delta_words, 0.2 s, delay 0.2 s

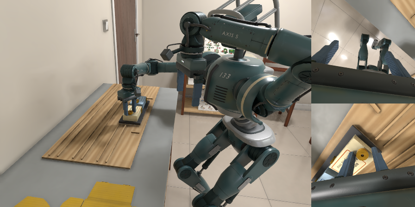R -118 484 908, 0 100 0, -69 0 -73, 40. L 105 252 594, 0 100 0, -27 0 96, 110. Base. Camera 560, 1 43 90, 100 -2 0

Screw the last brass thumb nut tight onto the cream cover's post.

R right 4 up 40 away 21 B500500500
